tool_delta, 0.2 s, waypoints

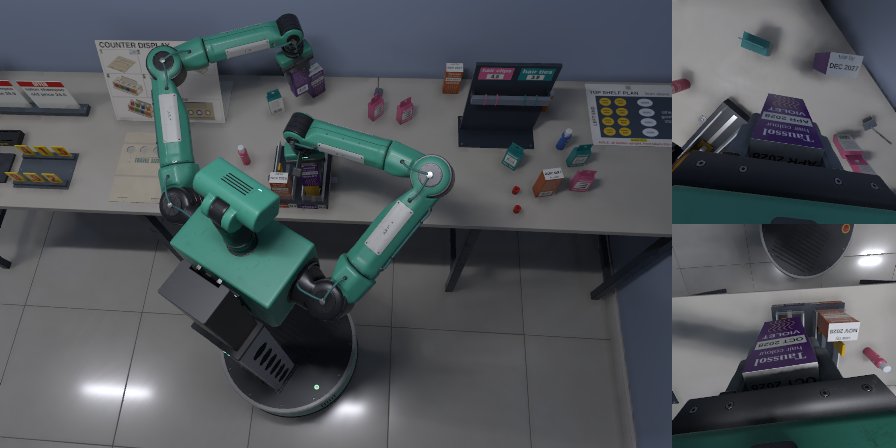R -169 1396 798, 1 100 0, -100 1 -4, 57. L -216 1421 1164, -1 100 1, 85 0 53, 57. Base. Camera 1658, -6 91 40, 100 6 0

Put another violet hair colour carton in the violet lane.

R509513539499501513497 L500501500500500500497 B500500500
